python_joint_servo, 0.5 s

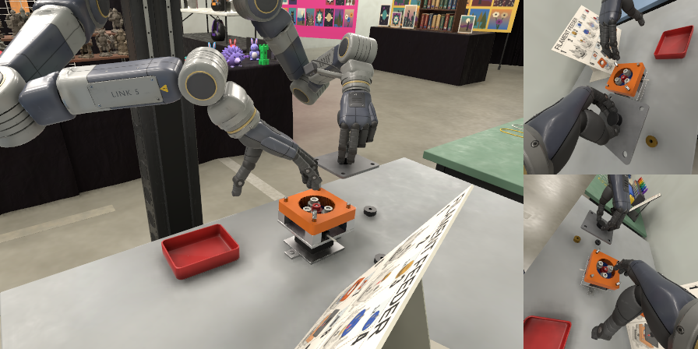R joints 33 63 -83 91 75 -62 -21, 466 -4 158, 0 0 -100, 27 96 0, 96, tips 15 -19 119, 21 115 118, 4 116 119, -13 118 115, -28 115 94. L joints 83 38 -81 113 56 -79 -23, 419 224 151, 0 0 -100, -77 64 0, 21, tips 14 -28 124, 24 -64 126, 6 -64 125, -10 -42 56, -22 -42 51. Torso joints 641. Base. Camera 955 -346 472, -75 49 -44, 55 84 0
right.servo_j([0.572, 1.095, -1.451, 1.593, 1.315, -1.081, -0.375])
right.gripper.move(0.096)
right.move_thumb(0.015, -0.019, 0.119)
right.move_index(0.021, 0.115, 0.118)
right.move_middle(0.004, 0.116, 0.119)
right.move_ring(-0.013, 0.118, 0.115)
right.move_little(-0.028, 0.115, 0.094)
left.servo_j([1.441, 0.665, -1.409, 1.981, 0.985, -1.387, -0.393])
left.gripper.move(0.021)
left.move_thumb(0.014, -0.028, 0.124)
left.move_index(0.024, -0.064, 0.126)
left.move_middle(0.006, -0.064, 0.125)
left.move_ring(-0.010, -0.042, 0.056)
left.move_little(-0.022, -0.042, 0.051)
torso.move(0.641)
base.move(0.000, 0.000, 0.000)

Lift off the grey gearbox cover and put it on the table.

right.servo_j([0.228, 1.107, -1.394, 1.263, 1.444, -1.042, -0.647])
right.move_thumb(0.015, -0.023, 0.117)
right.move_index(0.021, 0.117, 0.118)
right.move_middle(0.004, 0.117, 0.119)
right.move_little(-0.029, 0.115, 0.095)
left.servo_j([1.840, 0.589, -1.499, 1.871, 1.093, -1.421, -0.820])
left.gripper.move(0.006)
left.move_thumb(0.019, -0.058, 0.112)
left.move_index(0.021, -0.047, 0.120)
left.move_middle(0.006, -0.051, 0.119)
left.move_little(-0.021, -0.041, 0.052)
